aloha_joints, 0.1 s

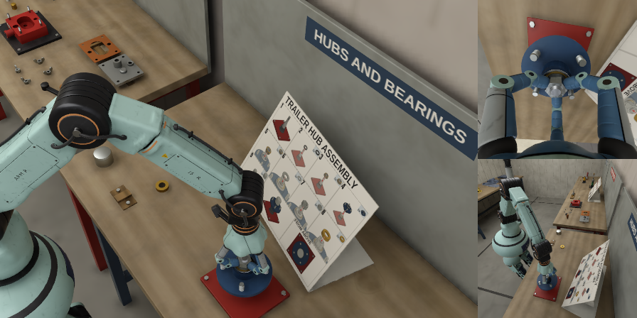R joints 38 35 94 4 46 -19, 416 -335 121, 0 0 -100, 93 -37 0, 22, tips 0 -21 131, 15 10 133, -16 8 132. Torso joints 309. Base. Camera 0 -876 1242, 40 54 -75, 80 -60 -1
[0.670, 0.614, 1.648, 0.075, 0.805, -0.337, 0.16, 0.000, -0.021, 0.131, 0.015, 0.010, 0.133, -0.016, 0.008, 0.132, 0.309, 0.000, 0.000, 0.000]

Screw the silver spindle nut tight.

[0.675, 0.610, 1.652, 0.074, 0.806, 0.165, 0.05, 0.000, -0.006, 0.121, -0.007, -0.006, 0.111, 0.008, -0.004, 0.110, 0.309, 0.000, 0.000, 0.000]
